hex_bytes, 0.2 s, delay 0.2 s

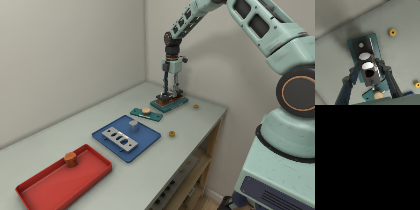R 77 434 868, 0 100 -1, 66 -1 -75, 57. Base. Camera 514, 1 52 86, 100 -1 0

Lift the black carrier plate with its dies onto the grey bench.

7F380F69A800800800A70800800800
